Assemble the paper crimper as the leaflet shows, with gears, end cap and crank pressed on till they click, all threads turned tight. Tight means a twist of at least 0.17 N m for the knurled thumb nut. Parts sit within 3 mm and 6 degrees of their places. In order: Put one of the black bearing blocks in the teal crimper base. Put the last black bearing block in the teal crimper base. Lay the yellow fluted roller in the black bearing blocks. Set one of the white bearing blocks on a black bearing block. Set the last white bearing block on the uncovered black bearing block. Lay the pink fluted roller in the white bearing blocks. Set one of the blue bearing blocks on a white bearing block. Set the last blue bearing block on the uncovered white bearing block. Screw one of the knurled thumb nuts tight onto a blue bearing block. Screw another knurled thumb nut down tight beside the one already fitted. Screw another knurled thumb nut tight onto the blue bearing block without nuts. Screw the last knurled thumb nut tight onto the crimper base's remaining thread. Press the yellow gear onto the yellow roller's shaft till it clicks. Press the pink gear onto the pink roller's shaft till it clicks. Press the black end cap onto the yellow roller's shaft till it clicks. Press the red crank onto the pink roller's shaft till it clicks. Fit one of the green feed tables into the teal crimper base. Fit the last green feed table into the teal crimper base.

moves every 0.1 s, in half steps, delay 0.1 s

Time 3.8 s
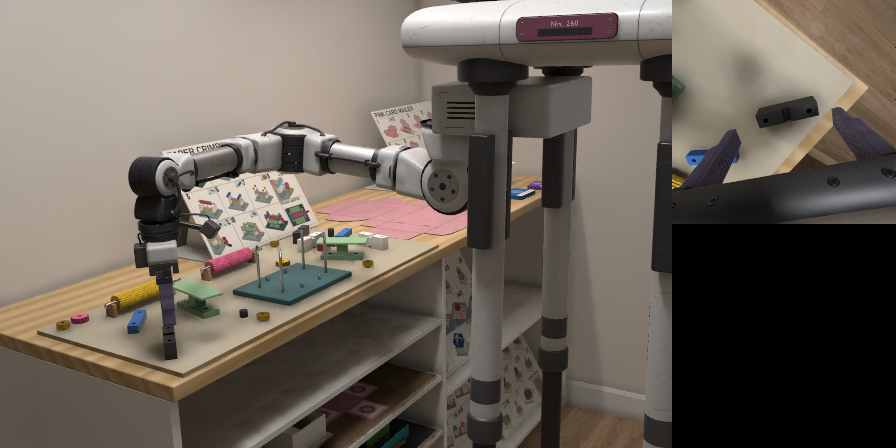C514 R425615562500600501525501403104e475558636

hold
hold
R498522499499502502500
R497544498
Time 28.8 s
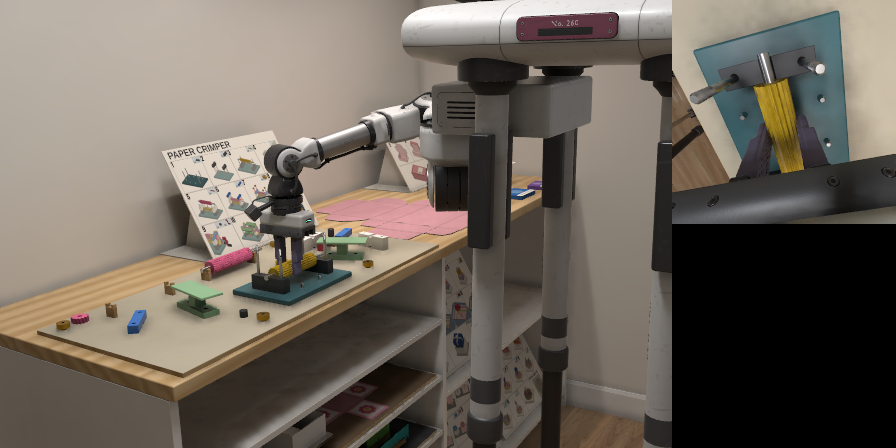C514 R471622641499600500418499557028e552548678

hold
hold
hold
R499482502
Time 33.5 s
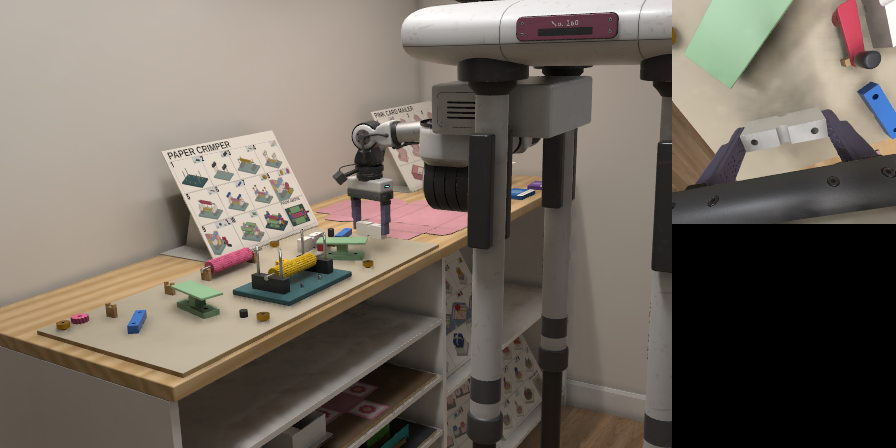C514 R516615711500600501430499572083e595550668

R451460421500492500500
R448468414500492500500
R448468414500490500500
R448468414497490500500
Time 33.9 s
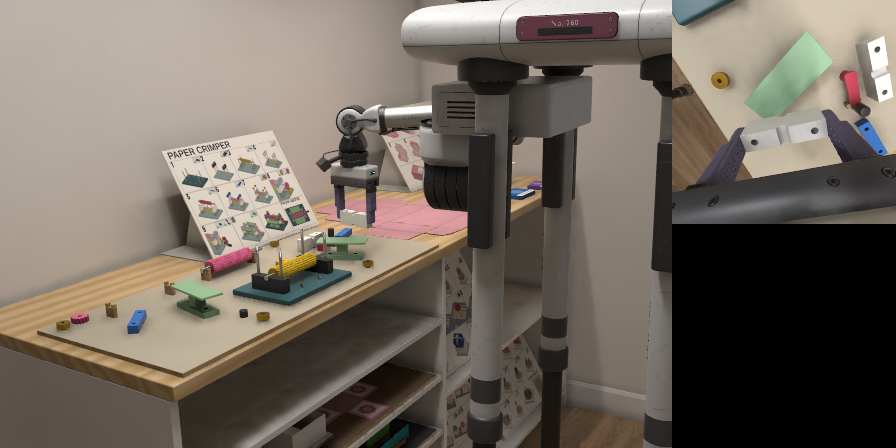C514 R505607694500600502426499567083e591546668

R448468414497490500500
R448470414500492500500
R449470417500492500500
R449468417500490500500
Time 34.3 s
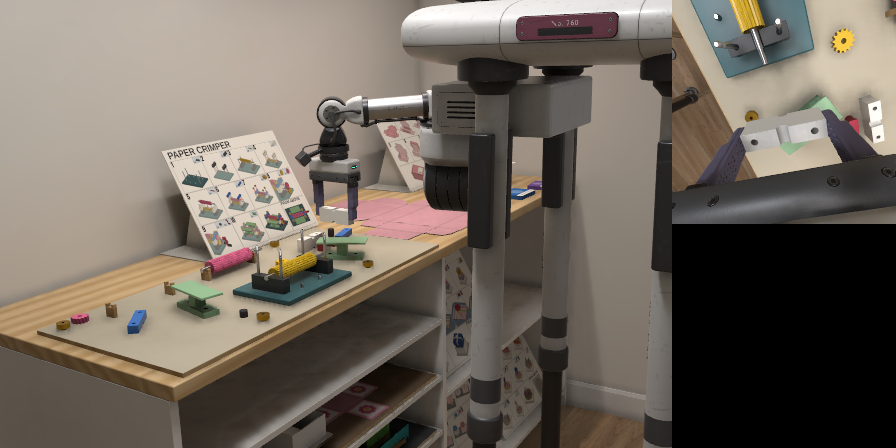C514 R492599673500600501421499561083e583540670

R451474421500490500500
R462494439
R478512462497496500500
R491514481
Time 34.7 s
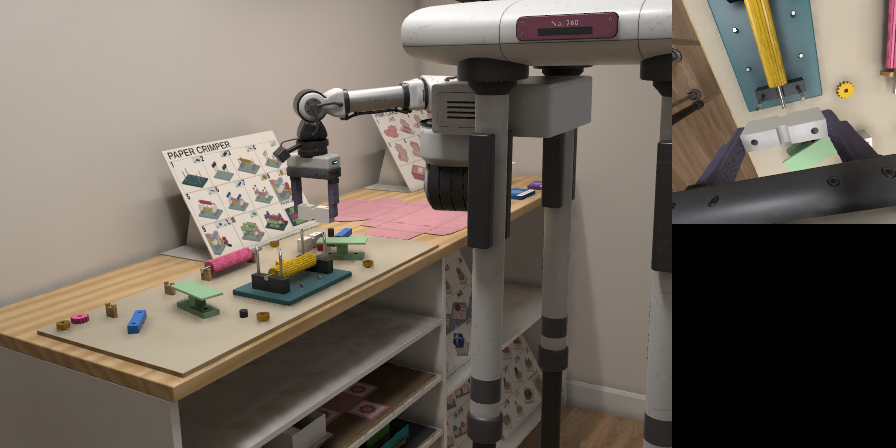C514 R485597661500600502418499558083e573537672

hold
hold
hold
R499502502
R497504500
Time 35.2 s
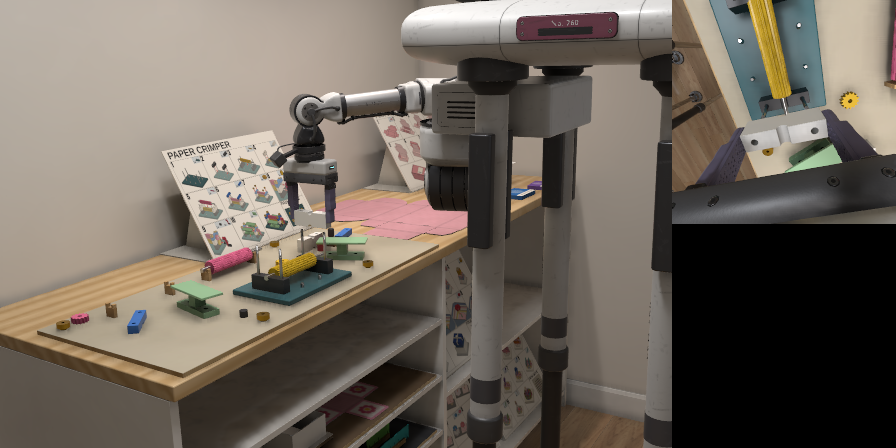C514 R484598659499600500418499557083e573538673

R498508499
R500510500
R500510500
R500510500
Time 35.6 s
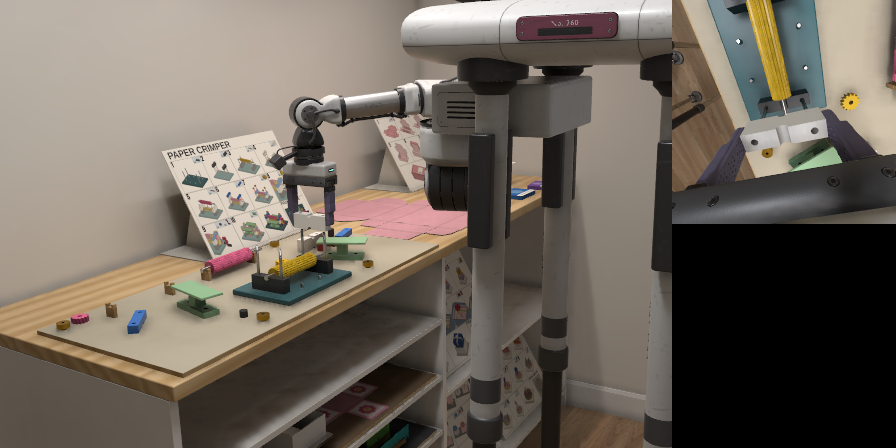C514 R484600659499600500418499557083e573539673

R500510500
R500510500
R500508500
hold
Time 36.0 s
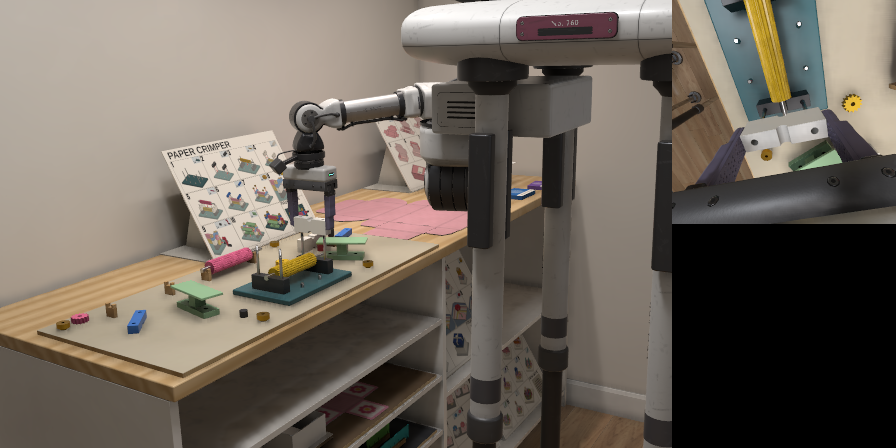C514 R484602659500600500418499557083e572540673

hold
hold
R500516500
R500534500
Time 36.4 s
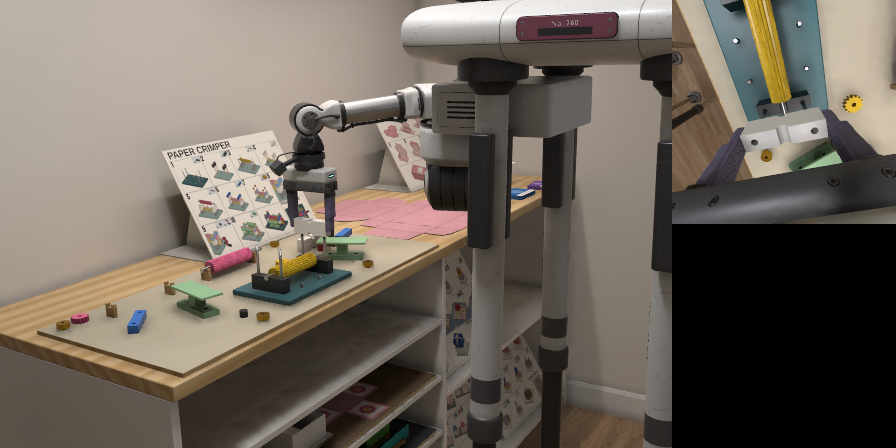C514 R484604659500600500418499557083e572540674

R500546500
R502548501
R502542501
R500530500500500500517
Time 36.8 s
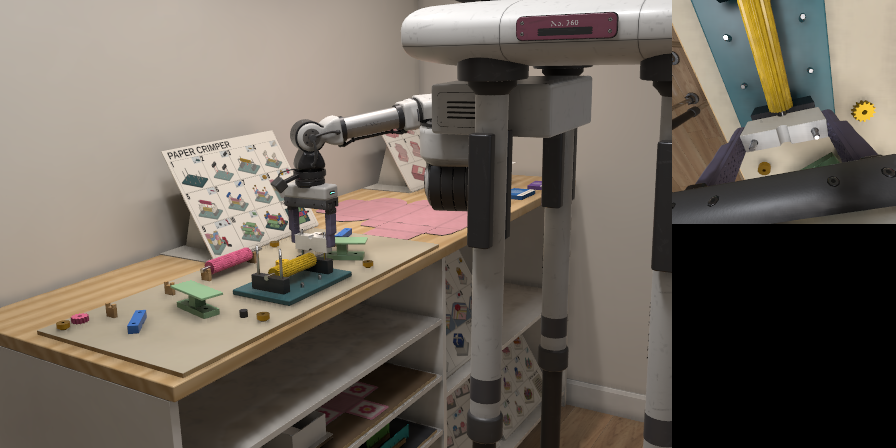C514 R484614659500600500418499557083e572545675

R500518500
R500508500
hold
hold
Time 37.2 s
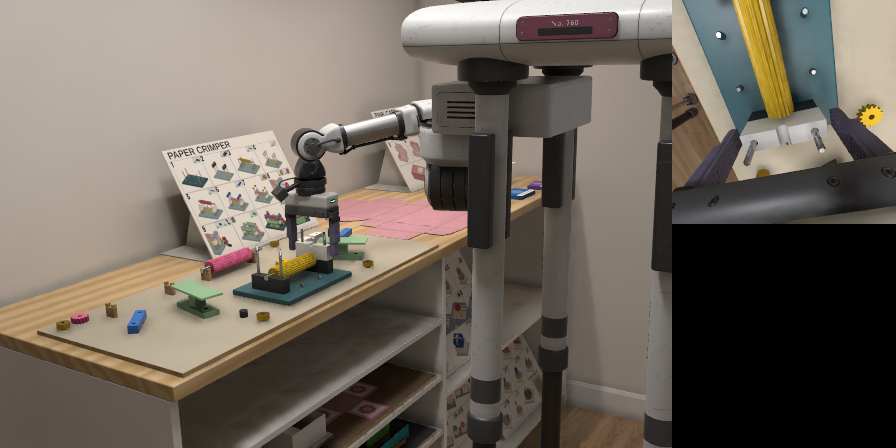C514 R484616659500600500418499557100e572546675

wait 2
R500474500
R499446504500504500500
R498432523500518500500
R498434548500534500504
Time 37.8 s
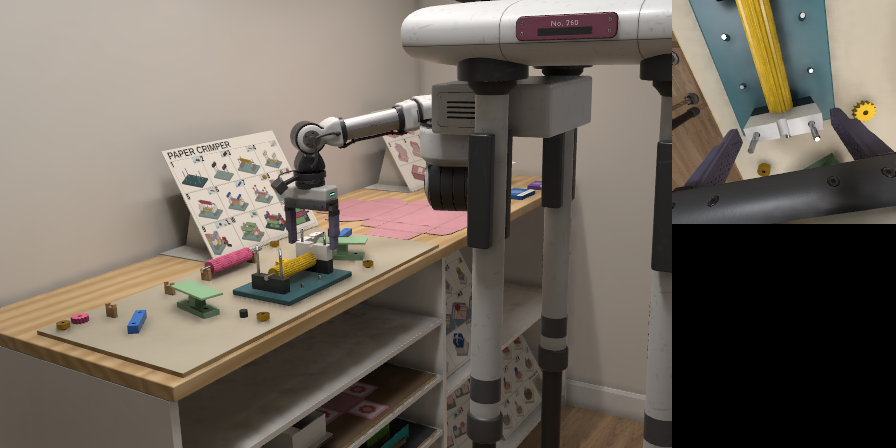C514 R484609660500600500419499559100e573541674

R495460573500552500500
R492490590500566500500
R491508599500574500500
R491510599500574500500
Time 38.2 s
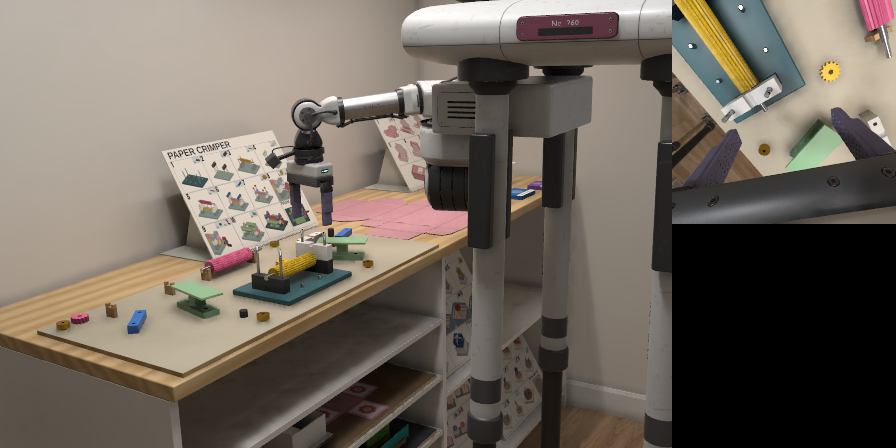C514 R483602676499600500450500587104e572538673

R492510600500574500500
R492512600503574500500
R491512599503574500500
R491514599503572500500
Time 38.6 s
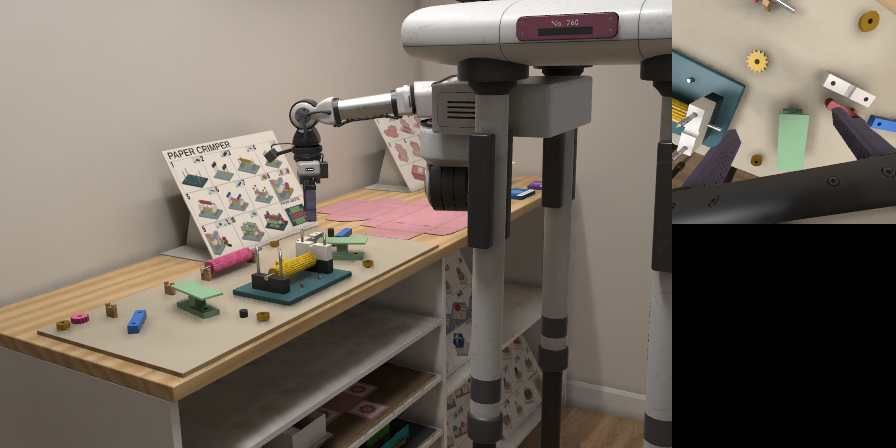C514 R481604698500600500503500600104e567539674

R493526593500568500500
R494538581500560500500
R495546553502540501500
R497546525503518500500
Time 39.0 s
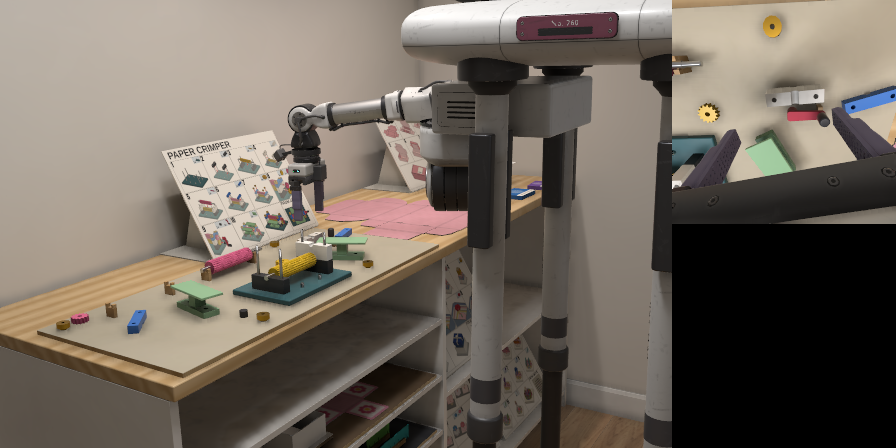C514 R480610717500600500549500587104e560544677

R498530506
R499510502
R500502500502500501500
hold
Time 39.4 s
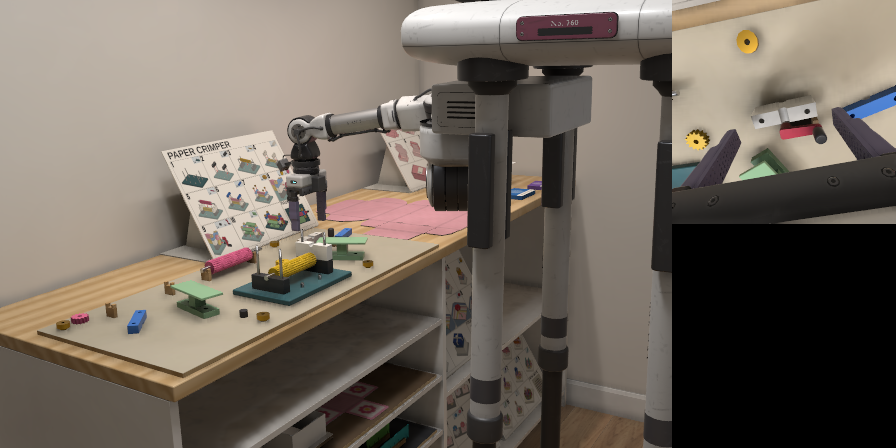C514 R479615718500600501552499585104e559546677

hold
R500524500
R500548500
R500554500
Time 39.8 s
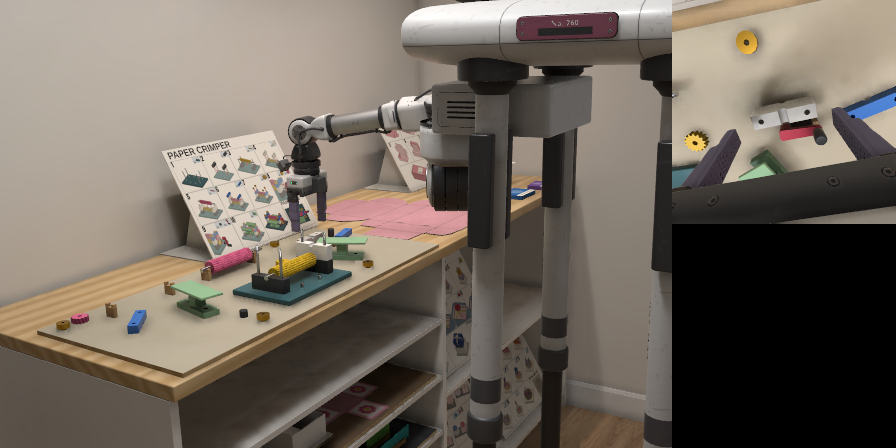C514 R480618718500600501552499585104e559548678

R500546500500500500460
R501528498500500500460
R498510499500500500460
R500500500500500500460
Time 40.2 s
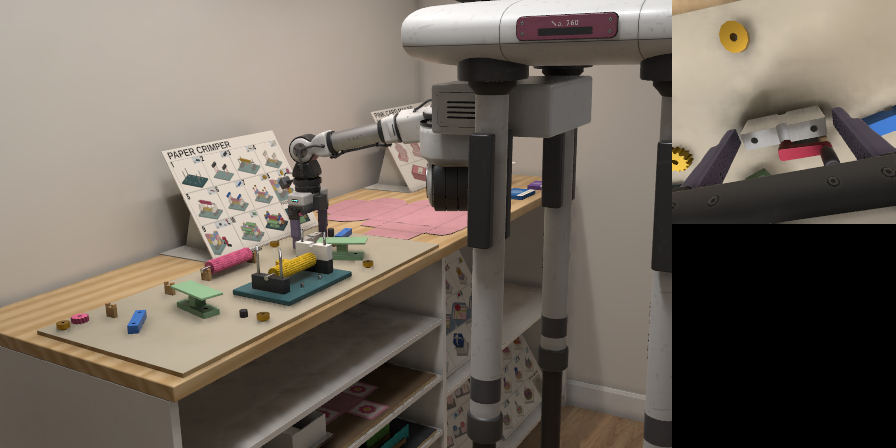C514 R480626718500600501552499585094e559551678

R500500500500500500460
R500500500500500500490
R500500500500500500490
R500500500500500500490
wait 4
R498470499
R499438494500498500500
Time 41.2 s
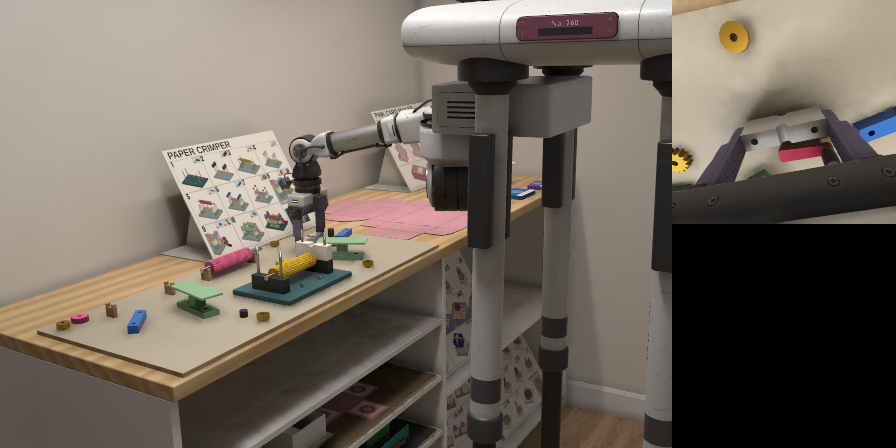C514 R480626718500600501553499585083e559550678

R497412480502490501500
R493406461500480500500
R488416437500470500500
R483436417498460499500
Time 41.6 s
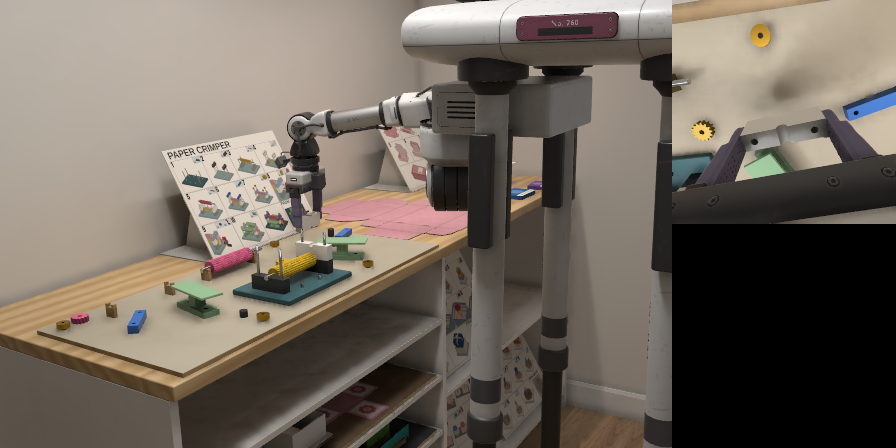C514 R478606710499600502540499592083e561540675

R482458401498452499500
R482474394498448499500e509508501
R480486390498446499500e505520506
R479490392499446502500
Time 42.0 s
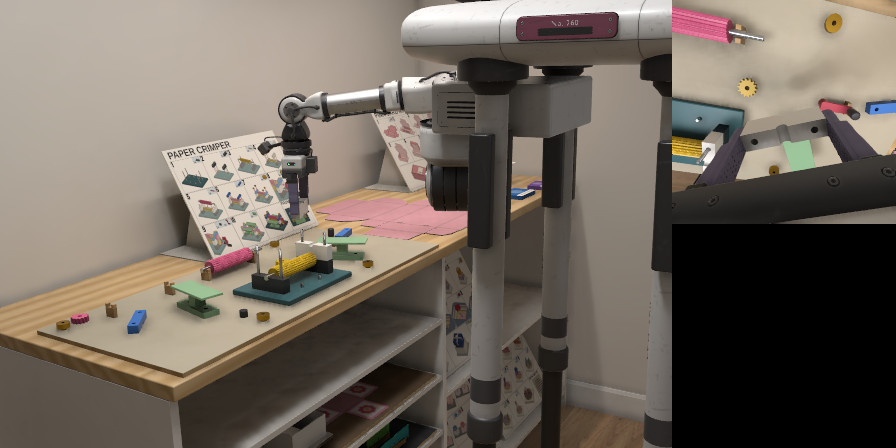C514 R474599691499600501509499600083e563539675

R478490389499448502500
R478490389498448499500
R478490389498446499500
R480490390498446499500
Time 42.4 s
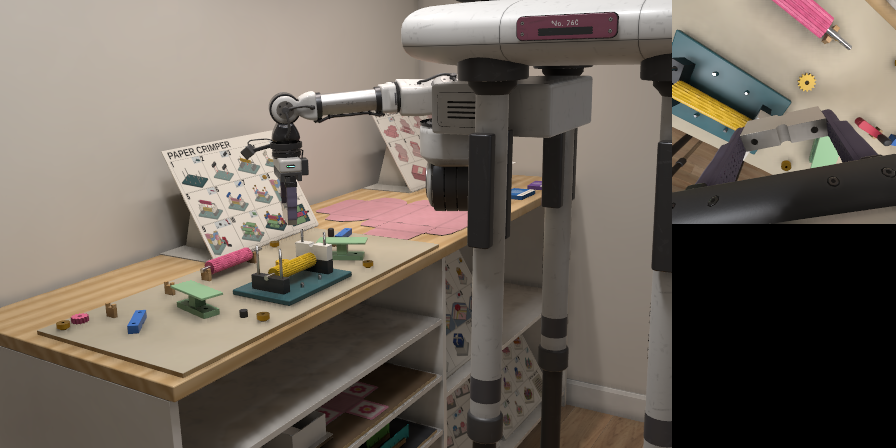C514 R470597667499600501470499595083e559538675

R480490390500448500500
R480490390500448500500
R480490390498446499500
R480494397498450499500
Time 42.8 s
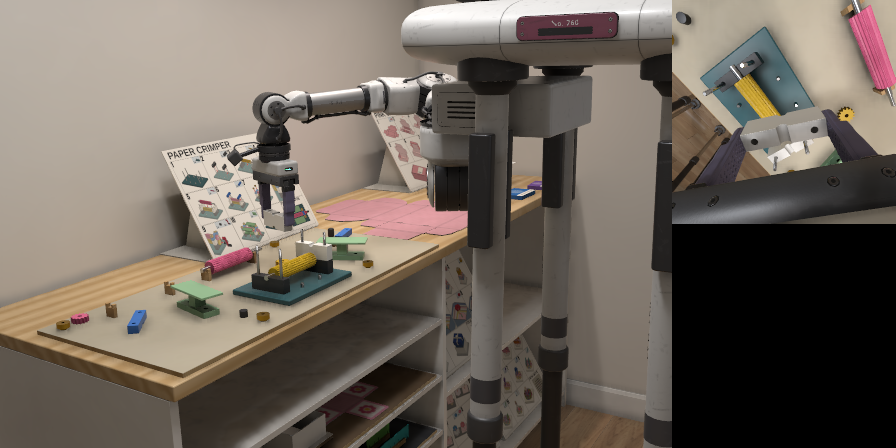C514 R465595643499600501435499576083e548537675

R487508422500462500500
R492522450499476502500
R496518478497488500500
R497508493
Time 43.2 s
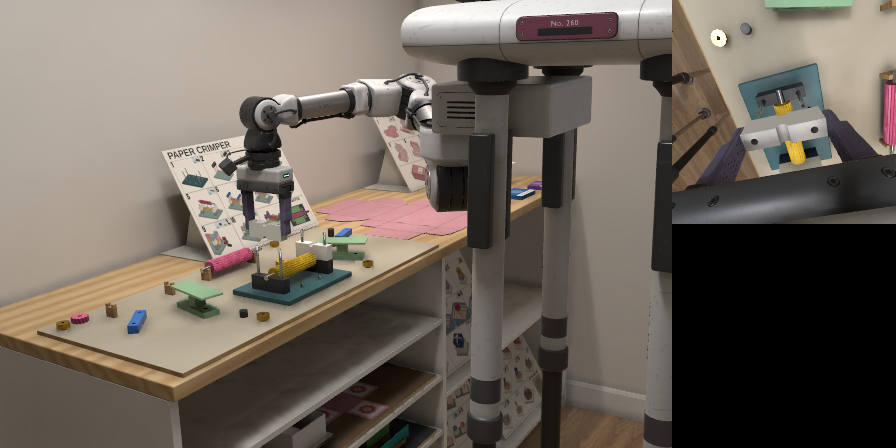C514 R462598628499600501418499557083e540538674

hold
hold
hold
R502502501
R502506501500502500500
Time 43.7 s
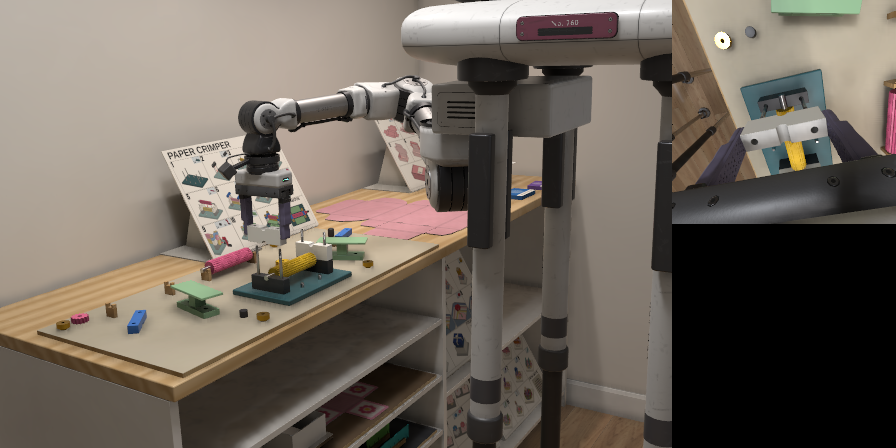C514 R462598628499600500418499557083e540539674

R500508500
R500510500
R500510500
R500510500
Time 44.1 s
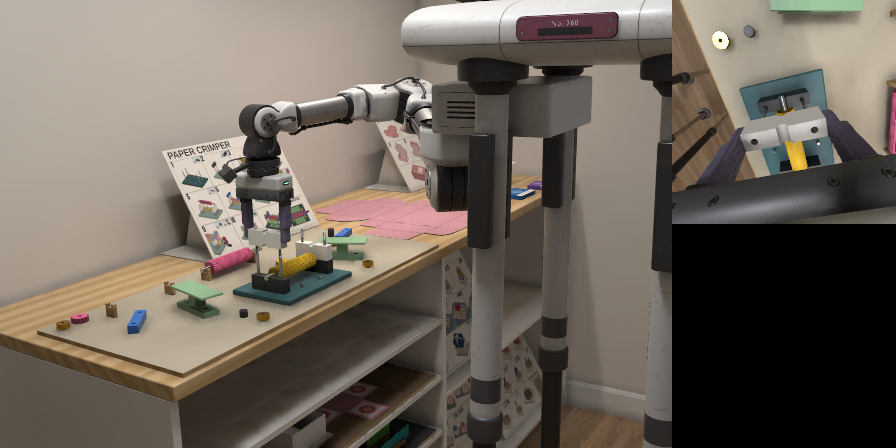C514 R462601628499600500418499557083e540539675

R500510500
R500510500
hold
hold
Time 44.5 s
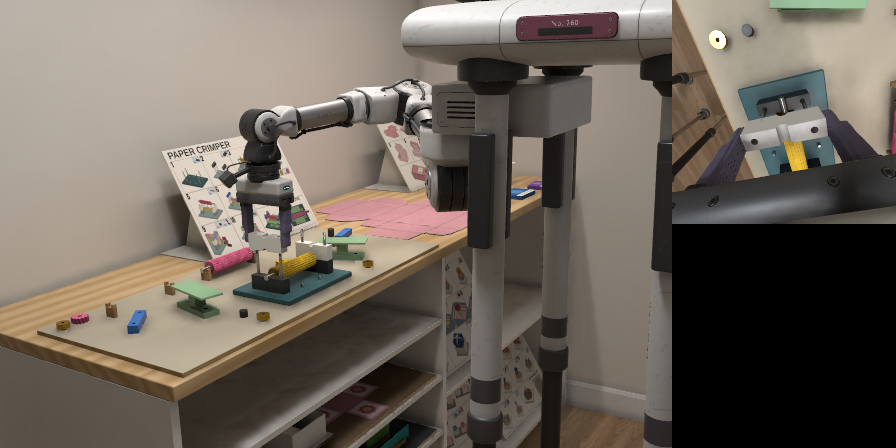C514 R462602628499600500418500557083e539540675

hold
R500516500
R501534498
R500546497
